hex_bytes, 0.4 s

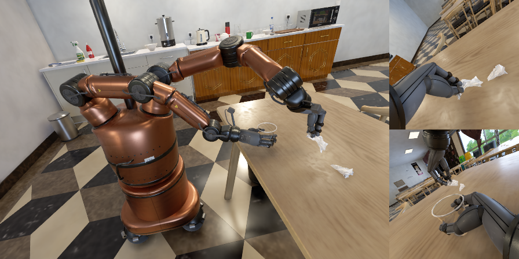R 233 406 588, 86 26 44, 45 0 -89, 47, tips 13 10 105, 18 69 105, 3 69 105, -11 68 102. L 348 358 494, 11 98 -18, -90 2 -43, 1, tips 12 -29 106, 18 -41 105, 3 -44 107, -11 -38 102. Camera 1205, -7 51 86, 99 13 0

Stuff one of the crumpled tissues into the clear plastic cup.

8007FF8018008008009A08008008008008008008008008008008008007F481378C803781830FFF8037F17F380080080080280C7FD800800800
